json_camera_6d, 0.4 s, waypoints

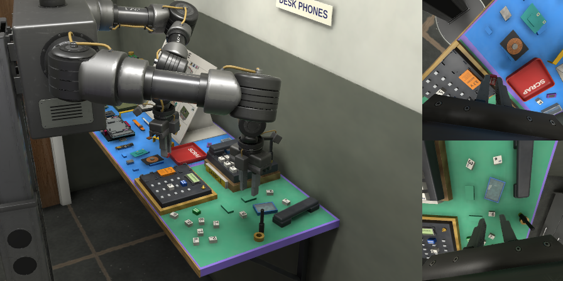R 104 131 1485, 0 89 46, 71 32 -63, 31. L -143 34 1709, 1 89 46, 41 -42 81, 14. Base. Camera 881, 0 -89 -45
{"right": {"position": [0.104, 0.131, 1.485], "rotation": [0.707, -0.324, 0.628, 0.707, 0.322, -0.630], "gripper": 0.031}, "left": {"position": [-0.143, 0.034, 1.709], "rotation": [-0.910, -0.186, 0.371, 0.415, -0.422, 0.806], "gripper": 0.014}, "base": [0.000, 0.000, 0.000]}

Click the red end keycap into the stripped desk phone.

{"right": {"position": [0.161, 0.163, 1.443], "rotation": [0.961, -0.125, 0.245, 0.275, 0.433, -0.858], "gripper": 0.031}, "left": {"position": [-0.089, 0.086, 1.609], "rotation": [-0.659, -0.343, 0.670, 0.752, -0.304, 0.585], "gripper": 0.000}, "base": [0.000, 0.000, 0.000]}
